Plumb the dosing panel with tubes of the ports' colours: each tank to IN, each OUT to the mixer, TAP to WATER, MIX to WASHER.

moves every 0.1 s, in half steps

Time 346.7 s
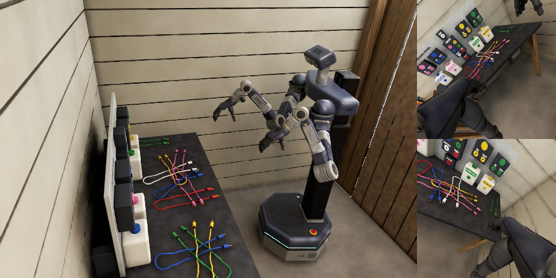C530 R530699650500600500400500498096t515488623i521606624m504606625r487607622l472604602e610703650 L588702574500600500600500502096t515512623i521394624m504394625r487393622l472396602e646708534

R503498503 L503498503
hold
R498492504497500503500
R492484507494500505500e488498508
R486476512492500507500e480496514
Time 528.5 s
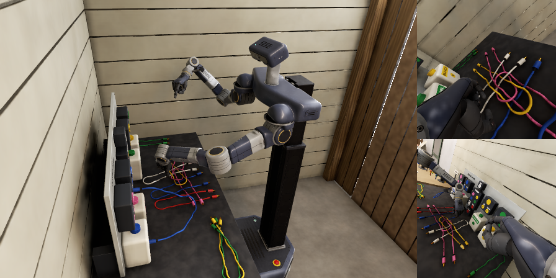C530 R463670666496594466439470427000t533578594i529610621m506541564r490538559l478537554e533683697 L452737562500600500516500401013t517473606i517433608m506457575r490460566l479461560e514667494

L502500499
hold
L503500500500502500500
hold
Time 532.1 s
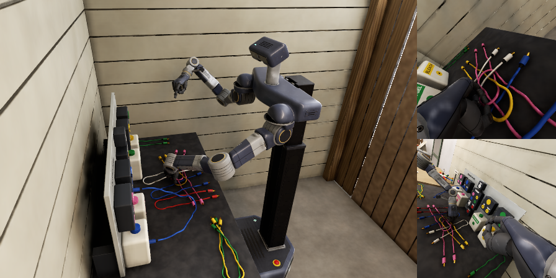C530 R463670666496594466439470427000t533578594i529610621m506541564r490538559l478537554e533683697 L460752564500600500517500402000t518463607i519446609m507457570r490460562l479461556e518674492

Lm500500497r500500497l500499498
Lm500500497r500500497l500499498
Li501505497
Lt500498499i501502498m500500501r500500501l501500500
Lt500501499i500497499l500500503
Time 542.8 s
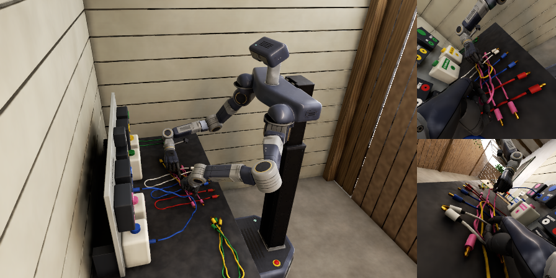C530 R459756586507595470523469408000t533578594i529610621m506540564r490538559l478537554e514710657 L486737523500600500544500410000t518460606i519444608m506455563r490457556l478459551e555659459

Rt500498501 L512480492500496500500e513482494
Ri499499500 L512480492500496500500e512484495
L510478494500496500500e510486497
L509476495500496500500e510484497
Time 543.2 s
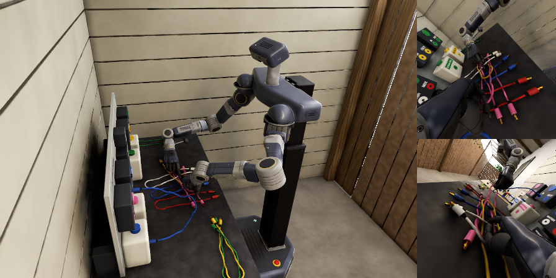C530 R459755585507595470523469408000t533578593i528610621m506540564r490538559l478537554e514710657 L488733521500600500547500412000t518460606i519444608m506455563r490457556l478459551e558655457

Ri500499501 L509476495500496500500e510484497
L510478497e515486495
Rt500498502i500498501 L510478497501496502500e511484498
L509478498e513488497
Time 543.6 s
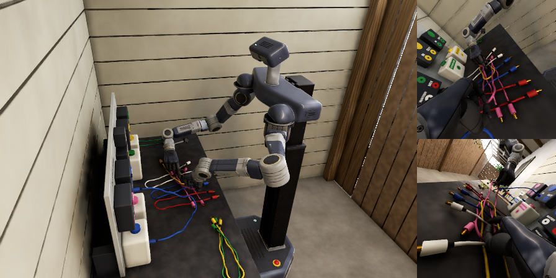C530 R459756586507595470523469408000t533577594i529610621m506540564r490538559l478537554e514710657 L490728520500600500550500413000t518460606i519444608m506455563r490457556l478459551e561651457

L507482499500498500500
L504488499
Rt500499502 L504494499
hold
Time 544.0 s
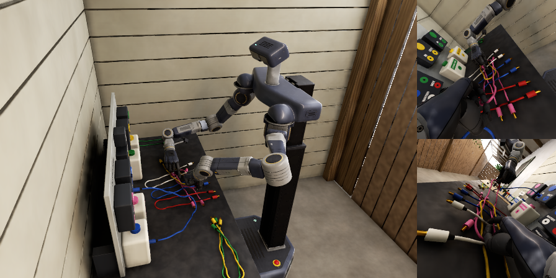C530 R459756586507595470523469408000t533577595i529609621m506540564r490538559l478537554e514710657 L491726520500600500550500413000t518460606i519444608m506455563r490457556l478459551e562650456

hold
Rt500500501 L501498502
L503496500500498500500
L504492499
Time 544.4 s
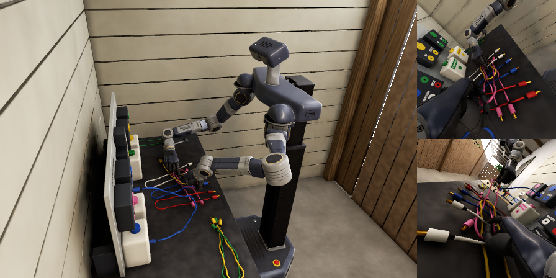C530 R459756586507595470523469408000t533578595i529610621m506540564r490538559l478537554e514710657 L491726520500600500551500414000t518460606i519444608m506455563r490457556l478459551e563649456

L506488498500498500500
L509482495500496500500
Rt500500499 L510478494500496500500
L510478494500496500500
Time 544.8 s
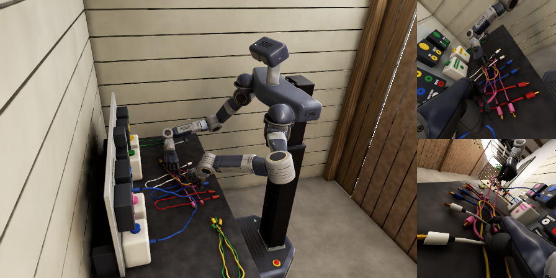C530 R459756586507595470523469408000t533578595i529610621m506540564r490538559l478537554e514710657 L492722519500600500553500415000t518460606i519444608m506455563r490457556l478459551e565647456

Ri501499500 L509478495500496500500
L509478495500496500500e508480501
L509478495500496500500
L510478494500494500500
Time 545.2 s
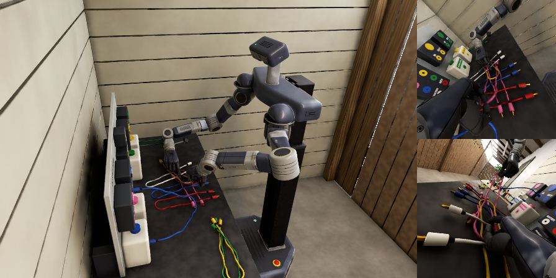C530 R459756586507595470523469408000t533578594i530610621m506540564r490538559l478537554e514709657 L494718517500600500556500417000t518460606i519444608m506455563r490457556l478459551e568643456

L509478495
Ri499499501 L509476495500496500500
Rt500499501 L509478495500494500500
Rm499500501 L509478495
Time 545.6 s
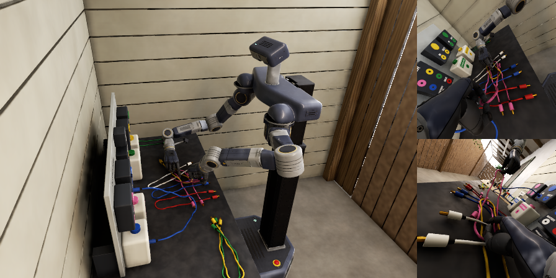C530 R459756586507595470523469408000t533578594i529611621m506540564r490538559l478537554e514709657 L495713516500600500559500419000t518460606i519444608m506455563r490457556l478459551e572640456

Ri499498501 L510476497500496500500
L510478497500496500500
L507480496500496500500
L506484498e505488503
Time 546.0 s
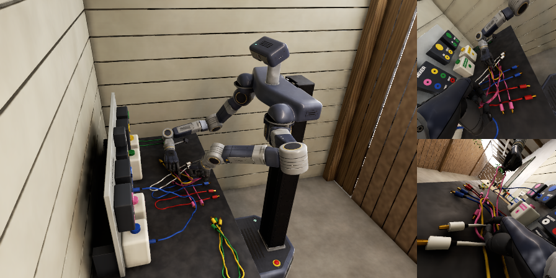C530 R459756586507595470523469408000t533578594i528610622m505540564r490538559l478537554e514709657 L497709515500600500561500421000t518460606i519444608m506455563r490457556l478459551e575637456

L504490499500498500500e504490502
Ri500500499m501500499 Le498498501
hold
hold
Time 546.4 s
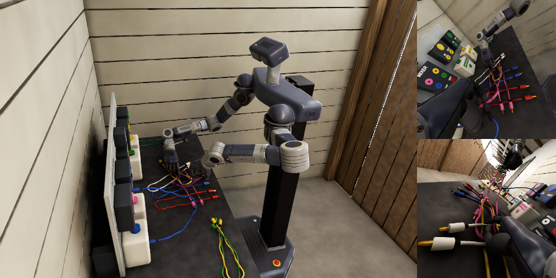C530 R459756586507595470523469408000t533578594i528609621m506540564r490538559l478537554e514710657 L497708515500600500562500421000t518460606i519444607m506455563r490457556l478459551e576636456

Ri500501500
hold
Rt500499502 L503498503
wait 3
L503494500500498500500
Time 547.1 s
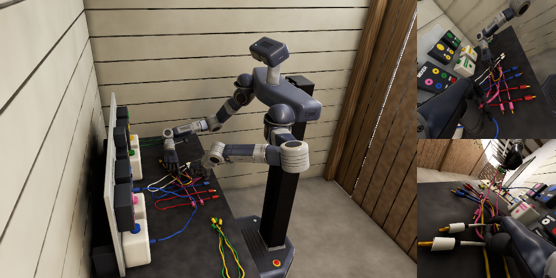C530 R459756586507595470523469408000t533578595i528610621m506540564r490538559l478537554e514710657 L497708515500600500562500421000t518460606i519444607m506455563r490457556l478459551e576636456

L506490498500494500500e511504498
Rt499500500 L508484493500490500500e517504498
L509478492502486499500e521496500
L509476489500486500500e523494502
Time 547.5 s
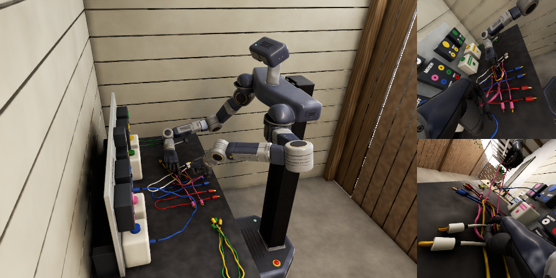C530 R459756586507595470523469408000t532578595i528610621m506540564r490538559l478537554e514710657 L498704514500600500568500427000t518460606i519444607m506455563r490457556l478459551e579635456

Rt500499500 L509476489500486500500e523498502
L511474488500486500500e523504502
L511474488499486498500e524500500
L511472488500484500500e524498503
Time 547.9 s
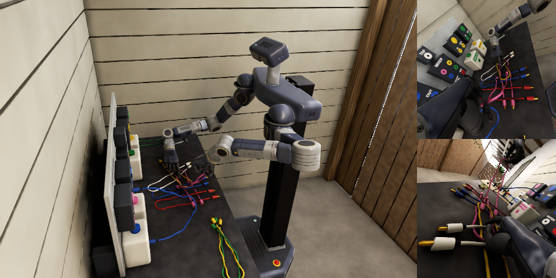C530 R459756586507595470523469408000t532578594i528610621m506540564r490538559l478537554e514710657 L500699511501600500576499435000t518460606i519444607m506455563r490457556l478459551e585635457

L510470487500482500500e525504502
Rt501500500 L511470485500482500500
L511468485500482500500e525496505
L513468484500482500500e522506505
